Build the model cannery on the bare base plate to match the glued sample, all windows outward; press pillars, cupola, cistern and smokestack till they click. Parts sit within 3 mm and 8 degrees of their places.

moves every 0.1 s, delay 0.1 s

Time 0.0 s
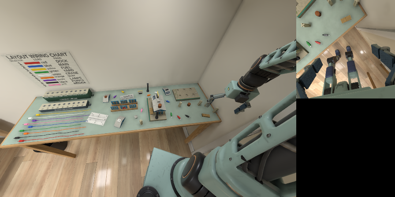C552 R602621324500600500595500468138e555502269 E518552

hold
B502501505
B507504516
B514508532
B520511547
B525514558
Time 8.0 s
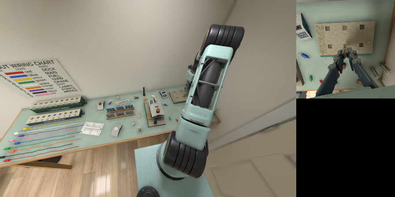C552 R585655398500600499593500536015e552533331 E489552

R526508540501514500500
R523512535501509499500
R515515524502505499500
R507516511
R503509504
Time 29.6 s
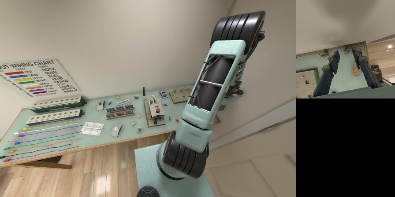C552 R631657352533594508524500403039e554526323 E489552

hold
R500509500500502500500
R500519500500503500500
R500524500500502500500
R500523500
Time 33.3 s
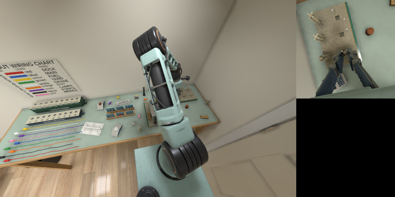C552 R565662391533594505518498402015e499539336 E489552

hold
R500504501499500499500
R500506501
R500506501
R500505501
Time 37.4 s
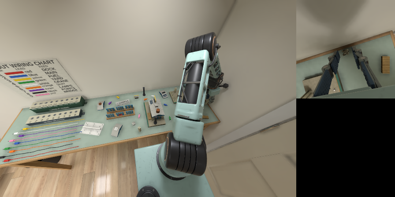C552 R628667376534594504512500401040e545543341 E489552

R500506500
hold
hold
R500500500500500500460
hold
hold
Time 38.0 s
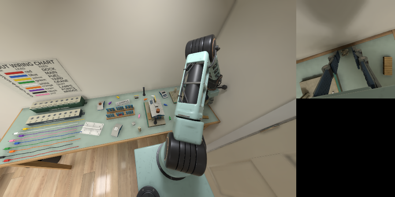C552 R628669376534594504513500401039e546545341 E489552

hold
hold
hold
hold
hold
R499490501
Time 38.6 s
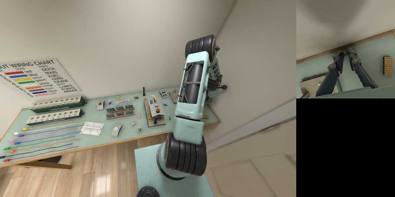C552 R628670376534594504513500401015e546545341 E489552

R497479501
R487471505
R476470509499499500500
R464477514
R457487516499499500500
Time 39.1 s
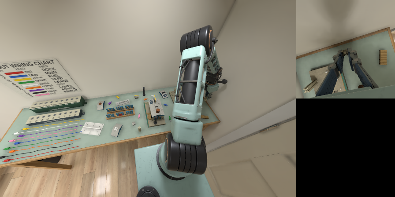C552 R620657379534594505514500401015e539538339 E489552

R454495517499499500500
R453498518499498500500
R453501518
R454504517500499501500
R457508516500499500500
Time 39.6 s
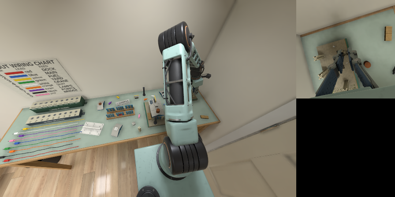C552 R595655389534594505516499401015e520536339 E489552

R461511515500499500500e473511504
R475515510e483512505
R489516504500499501500e494511506
R497510501e500505503
Re502500501
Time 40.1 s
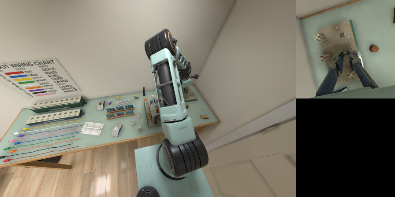C552 R581662394534594505518499402015e508542341 E489552

R500500500
hold
hold
hold
R500503500499500499500
R500506500
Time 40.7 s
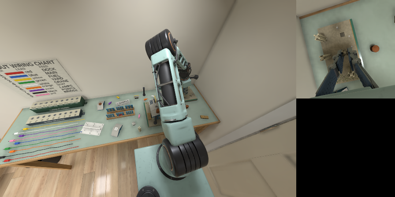C552 R581662394534594505518499402015e509542341 E489552

R500507500
R500505500
R500506500
R500506500
R500504500
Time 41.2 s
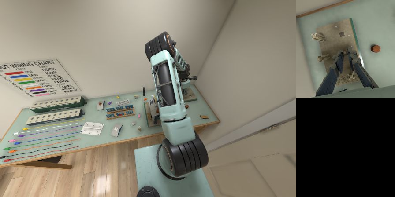C552 R581665394534594504518498402015e509544343 E489552

hold
hold
R500499500500501500514
R500499500500501500512
R500500500
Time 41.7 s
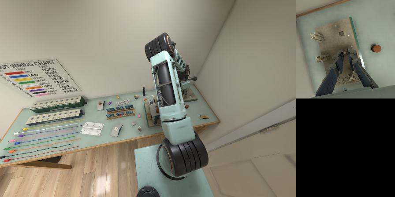C552 R581666394535594504517498401017e509545343 E489552

hold
R500498500
R500489500
R500479500
R499474499
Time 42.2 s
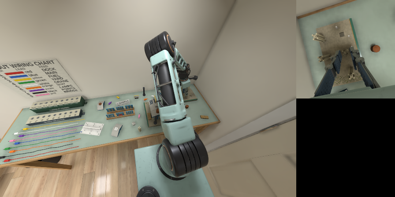C552 R581663394535594504517498401027e508544342 E489552

R497471498500499500512
R487469489500498501500
R474470479499497502500
R463477470499495503500
R456485464498492505500
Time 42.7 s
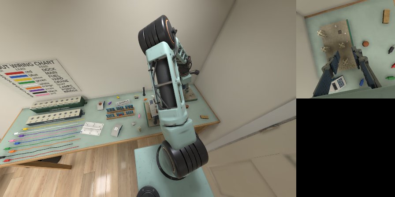C552 R573647388532594506521499402039e504531333 E489552

R453492461497490506500
R452496461497489507500
R451497461496488508500
R452496461496488508500
R451497460496488508500
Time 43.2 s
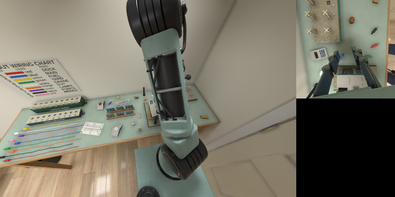C552 R547643368519598507540499409039e501514311 E489552

R451497460495488508500
R450497460494488508500
R451497461494488507500
R452496461495488507500
R452496460494488507500
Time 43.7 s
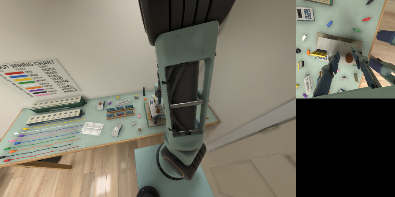C552 R520641346505600502561499420039e505504292 E489552

R452497460494487507500
R451498461494488507500
R451501461494489506500
R454508462494491505500
R461520468495493504500
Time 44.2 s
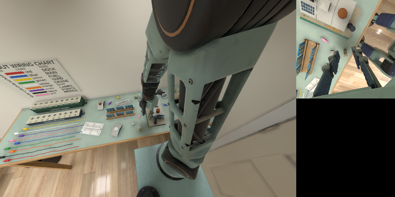C552 R493641325494600493577500436039e510500281 E489552

R471528477497496503500
R484528488
R495522496
R500511500500500501500
R500504500
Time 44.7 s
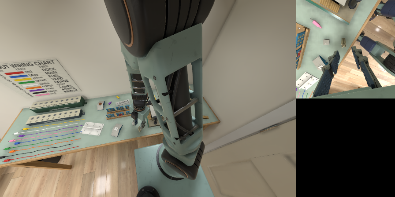C552 R483654317492599489580499440039e498504287 E489552

hold
hold
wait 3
R499500501
hold
hold
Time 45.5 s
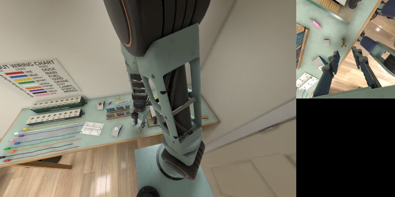C552 R482654317492599489580500440039e498505289 E489552

hold
R500506501500504500500
R499512501500508500500e489507509
R499517502500511500500
R499519502500513500500
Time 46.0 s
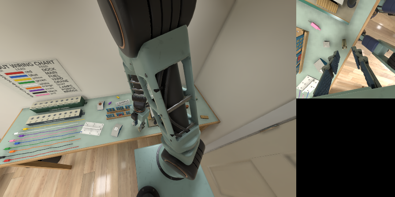C552 R482657317491599490575500434039e495506291 E489552

R500522501500509500500
R500522501
R500519500
R500512500
R500506500
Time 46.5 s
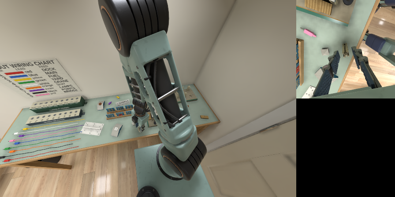C552 R482669318490599491567500426039e491513303 E489552

hold
hold
R500500500500500500460
hold
hold
hold
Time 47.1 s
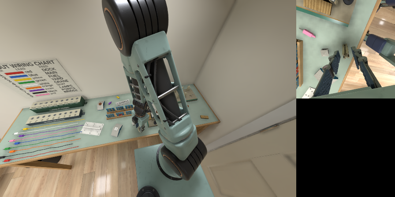C552 R482669318490599491568500426033e491514306 E489552

hold
hold
hold
hold
R500488500
R500475500
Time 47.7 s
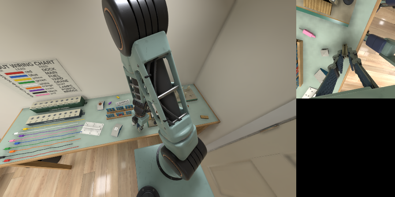C552 R482669318490599491568500426015e491514305 E489552

R502461501
R504452503500501500500
R509445506499503500500
R516444510499504499500
R526450518499505499500
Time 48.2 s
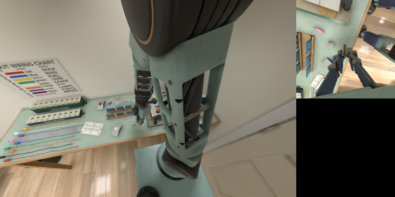C552 R485644320488599491565501424015e503502283 E489552

R535460526499506499500
R543475533500507499500
R549490537500507499500
R551501537500507499500
R551505539501507499500
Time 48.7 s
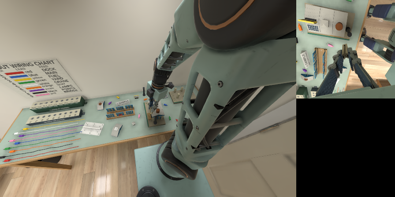C552 R507629336487599492556501417015e519498276 E489552

R551507538501507498500
R552507538501507498500
R551507537501507499500
R552507537501507499500e496520547
R552507537501507499500e503523547
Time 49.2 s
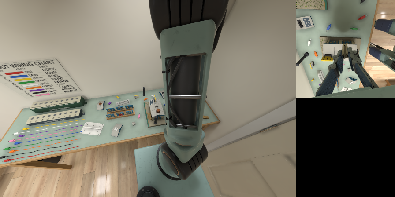C552 R535632355487599494544500410015e510505299 E489552

R551507536501507499500e511524544
R551506535502508500500e516525541
R552506536502508500500e521527539
R552507536501507499500
R552507536501507499500
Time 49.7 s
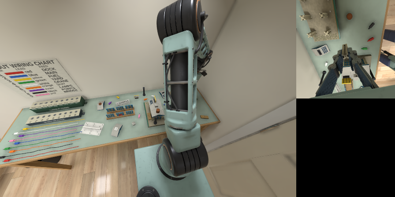C552 R564636375486599496531500405015e517519324 E489552

R551508536501507499500
R551512535502507499500
R549521533502506500500
R544530530502504500500
R532538522501503499500
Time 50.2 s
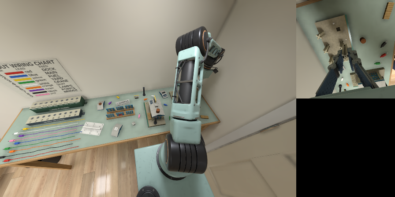C552 R592644393486599497520500402015e536539340 E489552

R519541514501502499500
R509534507
R503524503e501514505
R500511501
hold
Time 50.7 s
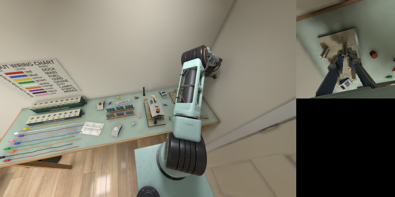C552 R599661398486599498518501402015e547556347 E489552

R499500500
hold
R500501500
R500504499
R500507499500501499500
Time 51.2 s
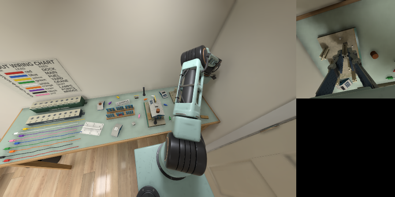C552 R599662398487599499518501402015e547557347 E489552

R500507500
R499505500
R500505500
R500506500
hold
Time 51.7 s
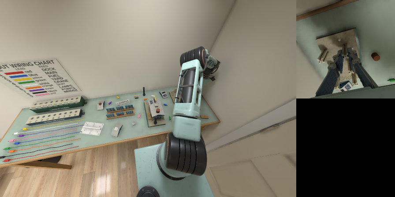C552 R599665397487599499517501401015e546558348 E489552

hold
hold
hold
R500500500500500500514
R500500500500500500512
hold
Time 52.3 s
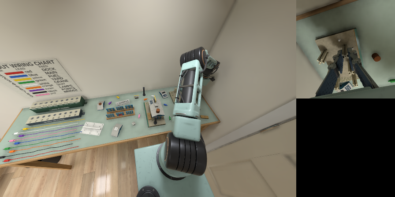C552 R599666397487599499517501401017e546559348 E489552

hold
R500498500
R500490500
R500480499
R501474496
